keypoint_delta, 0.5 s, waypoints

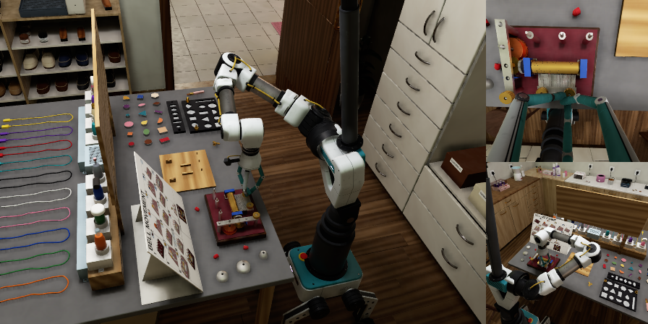R 82 1154 1110, 1 100 -2, 23 1 97, 6, tips 0 -9 196, -9 -4 189, -7 6 197. Base. Camera 1228, 4 67 74, 100 -6 0

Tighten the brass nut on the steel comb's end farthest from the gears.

R495507500495501476503500529t500485504i528516510m485507503 B500500500
